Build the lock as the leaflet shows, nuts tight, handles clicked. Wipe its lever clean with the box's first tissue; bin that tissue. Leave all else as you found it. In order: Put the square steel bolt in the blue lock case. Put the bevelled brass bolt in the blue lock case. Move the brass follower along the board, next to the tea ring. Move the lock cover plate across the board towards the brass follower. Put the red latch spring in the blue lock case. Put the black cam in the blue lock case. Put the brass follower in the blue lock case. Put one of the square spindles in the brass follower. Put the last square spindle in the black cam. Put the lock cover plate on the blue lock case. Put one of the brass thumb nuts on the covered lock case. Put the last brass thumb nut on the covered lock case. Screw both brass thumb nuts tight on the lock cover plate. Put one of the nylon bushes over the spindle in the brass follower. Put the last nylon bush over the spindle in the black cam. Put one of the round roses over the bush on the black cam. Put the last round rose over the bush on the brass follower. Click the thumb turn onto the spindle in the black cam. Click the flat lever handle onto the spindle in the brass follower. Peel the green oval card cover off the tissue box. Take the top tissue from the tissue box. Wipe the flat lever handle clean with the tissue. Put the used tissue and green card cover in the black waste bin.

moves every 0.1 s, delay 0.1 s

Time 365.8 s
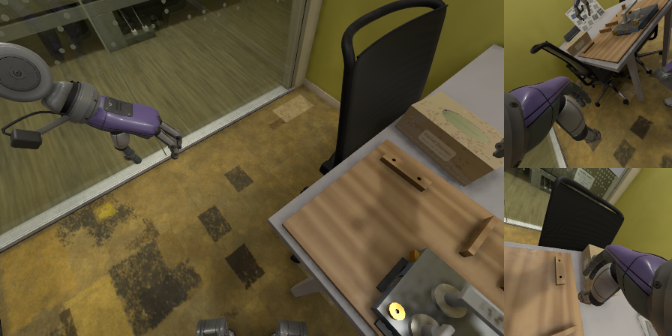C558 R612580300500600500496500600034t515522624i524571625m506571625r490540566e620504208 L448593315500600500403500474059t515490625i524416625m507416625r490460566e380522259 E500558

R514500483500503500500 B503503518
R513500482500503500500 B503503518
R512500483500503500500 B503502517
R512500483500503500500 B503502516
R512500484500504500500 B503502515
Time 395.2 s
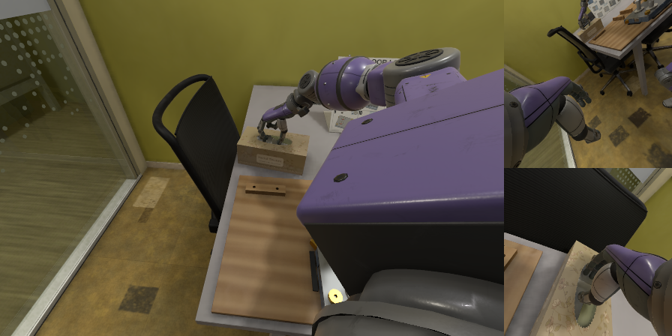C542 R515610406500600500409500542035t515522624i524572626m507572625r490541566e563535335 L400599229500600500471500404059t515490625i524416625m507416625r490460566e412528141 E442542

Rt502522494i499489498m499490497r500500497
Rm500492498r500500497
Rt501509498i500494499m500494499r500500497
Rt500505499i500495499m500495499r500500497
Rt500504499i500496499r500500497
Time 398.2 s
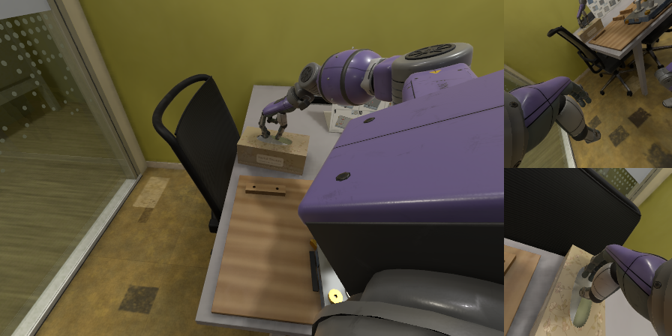C542 R515605406500600500410500544026t515526624i524567625m506568625r490540566e565533334 L400599229500600500471500404059t515490625i524416625m507416625r490460566e412528141 E442542

hold
hold
R499501500500498500500t500498500i500502500m500502500
R499503500500496500500t500494500i500507500m500507500
R499505500m500506500
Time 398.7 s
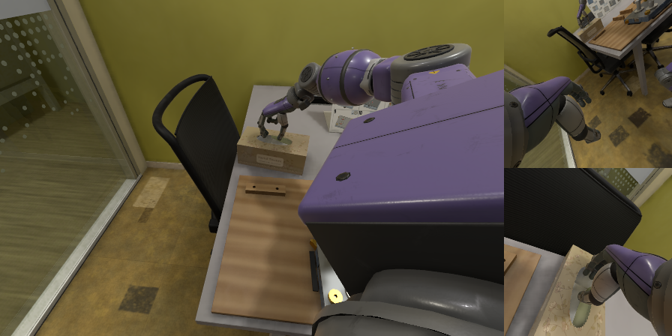C542 R515605406500600500409500542036t515521625i524572626m506572625r490540566e565534334 L400599229500600500471500404059t515490625i524416625m507416625r490460566e412528141 E442542

R500507500
R500508500
R500508500
R500507500
R500505500
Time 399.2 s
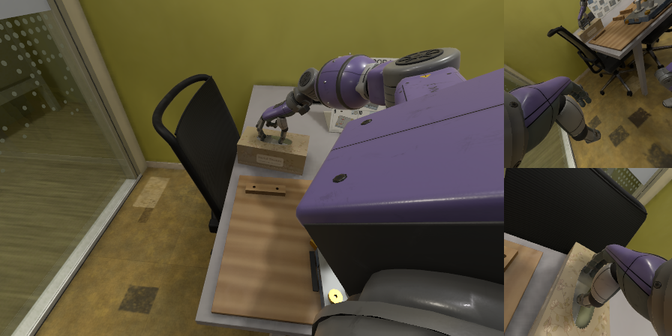C542 R514609406500600500409500541046t515517625i524578626m506577625r490540566e563535335 L400599229500600500471500404059t515490625i524416625m507416625r490460566e412528141 E442542

R500503500
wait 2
Rt500507500i500494500m500494500
Rt500512500i500488500m500489500
Rt500504500i500498500m500499500r500500499
Rt500504499i500498499m500499499r500500498
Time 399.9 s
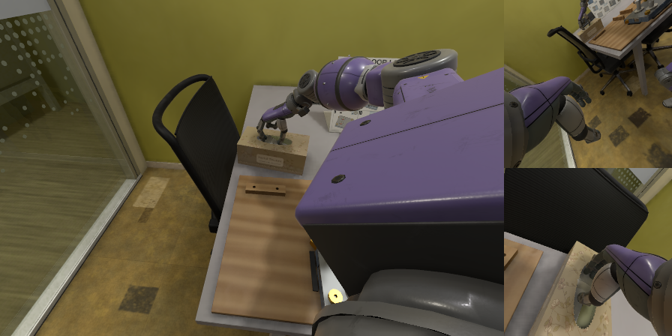C542 R514610406500600500409500541035t515522625i524572626m506572625r490540566e563536335 L400599229500600500471500404059t515490625i524416625m507416625r490460566e412528141 E442542

Rt500504499i500498499m500498499r500500497
hold
Rm500498500
hold
hold
Rr500501499
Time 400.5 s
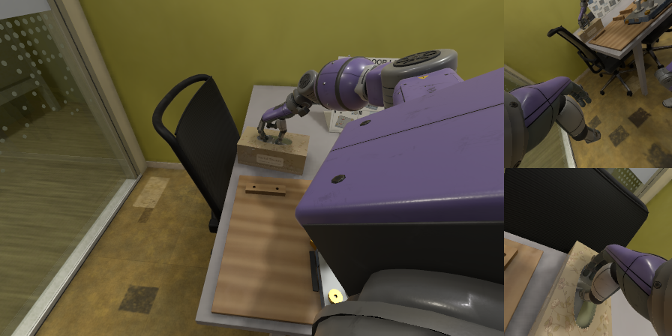C542 R514610406500600500409500541026t515528624i524569625m506569625r490541563e563536335 L400599229500600500471500404059t515490625i524416625m507416625r490460566e412528141 E442542

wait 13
R500500499
R501500499t500504500i499498500m500498500r500500499
Rt501505499i499497500r500500498
Rt501505499m500497500r500500497
Rt500504499i500497499
Rm500498500r500501498
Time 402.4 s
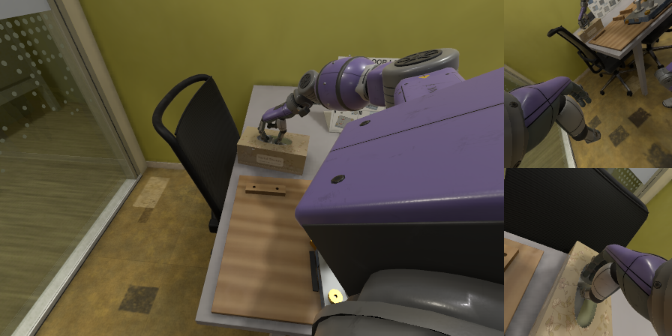C542 R515610406500600500409500541020t515532623i523567625m506567625r490541560e563536335 L400599229500600500471500404059t515490625i524416625m507416625r490460566e412528141 E442542

Rt500502500i500498500r500501498
hold
Rt500502500i500498500m500498499
R501501499501500501500t500502500i500498500
R502501499501500503500t500502500i500498500m500498500
Rt500502500i500498500m500498500r500501499
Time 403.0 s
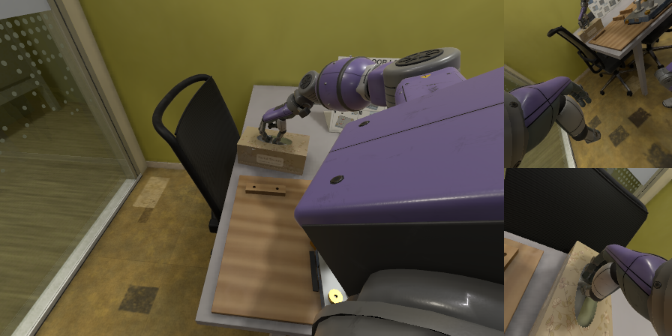C542 R515610406498600501409498541012t516536623i523563625m506563624r490542557e564535335 L400599229500600500471500404059t515490625i524416625m507416625r490460566e412528141 E442542

Rt500502500m500498500
R500501500i500498500m500498500
Rt500502500i500498500m500498500
Ri500498500m500498500
Rt500503499i500498499
Ri500498499m500498500
Ri500498500
hold
R500501500501500501500t500504499i500497500m500498499
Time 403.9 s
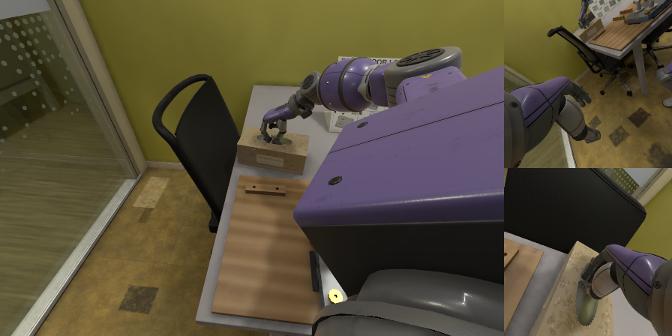C542 R515610406497600501409497541003t516540622i523559624m506559624r490543557e564535335 L400599229500600500471500404059t515490625i524416625m507416625r490460566e412528141 E442542

R501501500501500502500t500505499m500497499
Rt500505499i499497499r500500499
Rt500505499m500497499
R500501500i499497499
hold
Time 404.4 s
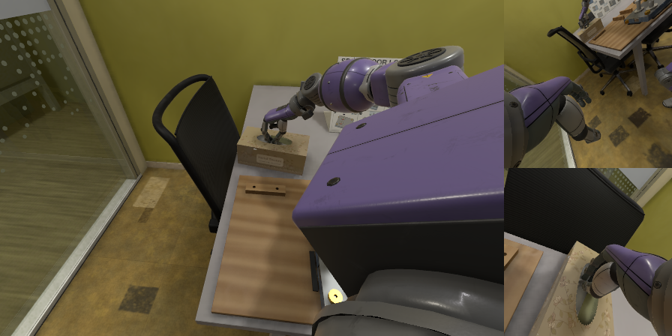C542 R515610406495600502409495541000t516543622i523557624m506557624r490543556e564535334 L400599229500600500471500404059t515490625i524416625m507416625r490460566e412528141 E442542

Ri500496499m500497499
Rt501505498
hold
Rm500496499
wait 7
Rt501508497i499495498m499496498
R500500500t501510496i499494498m499495498
R500498500
R500497500t501510496
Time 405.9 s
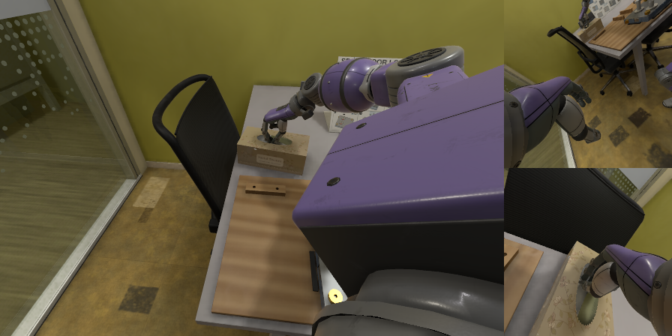C542 R515610406495600502409495541000t516543622i523556624m506555624r490543556e565535334 L400599229500600500471500404059t515490625i524416625m507416625r490460566e412528141 E442542

R500497500t501510496i499494498m500496498
R500496500
R500495501m500496498
R500493501
R501493501
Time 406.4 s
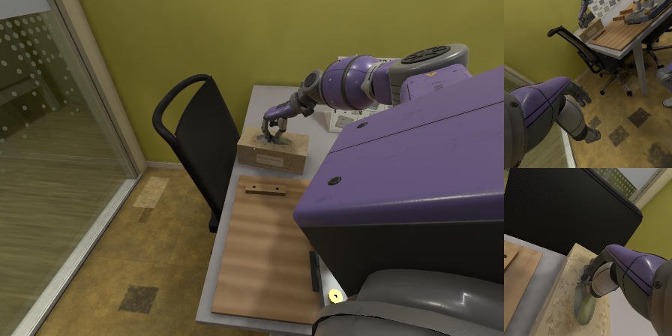C542 R515608406495600502409495541000t516544622i524556625m506555624r490543556e565534334 L400599229500600500471500404059t515490625i524416625m507416625r490460566e412528141 E442542

R501493500
R500494500
R500496500
R500498500
hold
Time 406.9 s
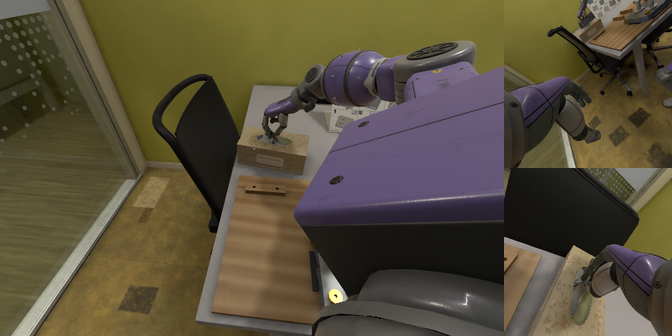C542 R516605406495600502409495541000t516544622i524556625m506555624r490543556e566533334 L400599229500600500471500404059t515490625i524416625m507416625r490460566e412528141 E442542

hold
hold
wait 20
R500496500t501511496i498493498m500496498
R499492500
R499489500500500499500m500495498
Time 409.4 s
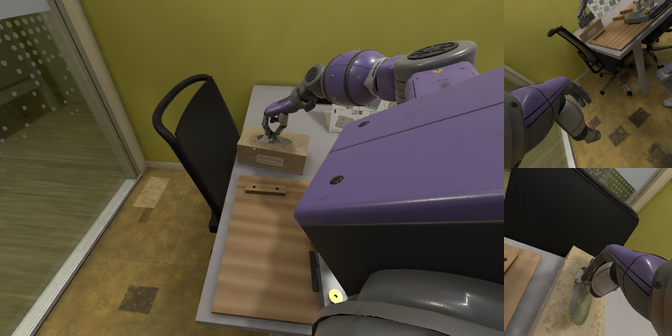C542 R516604406495600502409495541000t516544622i523556625m506554624r490543556e566533333 L400599229500600500471500404059t515490625i524416625m507416625r490460566e412528141 E442542

R500488500t501512495i499492497
R500487500500500499500
R500488499499500499500
R499489499
R499491500
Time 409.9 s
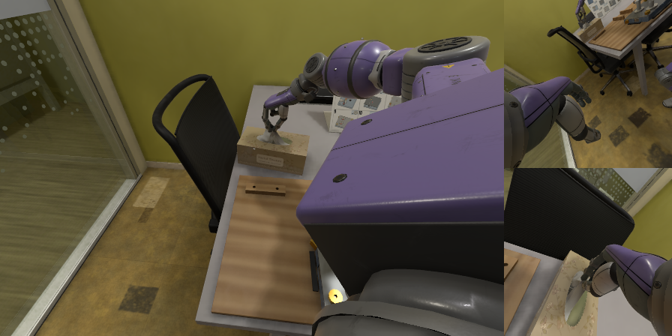C542 R515597406497600501409497541000t516544622i524556625m506554624r490543556e568531333 L400599229500600500471500404059t515490625i524416625m507416625r490460566e412528141 E442542

hold
R500499500
hold
hold
R500500500500500499500
hold
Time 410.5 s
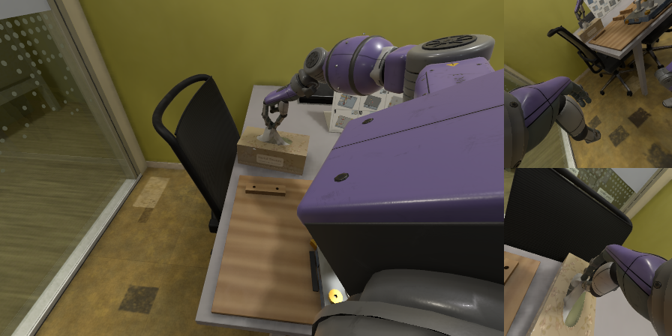C542 R515595406497600501409497541000t516544622i524556625m506554624r490543556e568530332 L400599229500600500471500404059t515490625i524416625m507416625r490460566e412528141 E442542

hold
Rm500495498
hold
Ri498492497
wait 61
R500494500
R500488500t501514494i499491496m499494497
R501483499
